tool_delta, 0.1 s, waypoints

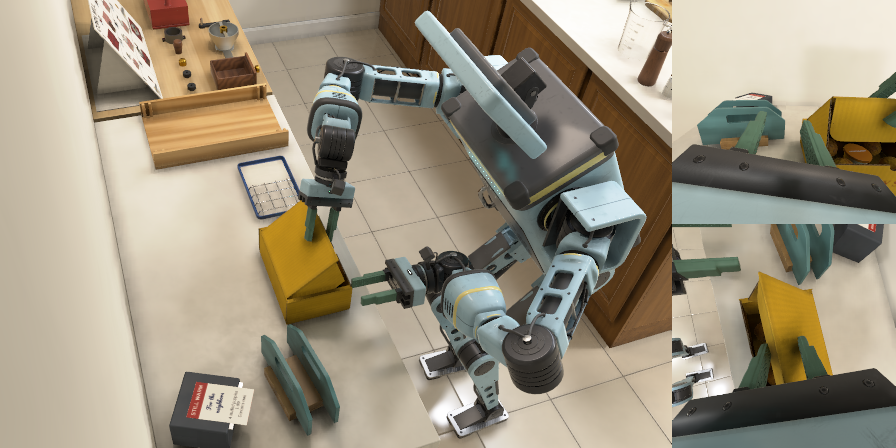R 35 1130 1047, -13 86 -50, -91 -31 -29, 39. L 127 1145 908, -95 -1 -31, -31 19 93, 48. Base. Camera 1283, 5 72 69, 100 -6 0

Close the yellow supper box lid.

R493483514502499501498 L515467529474498529500 B500499500
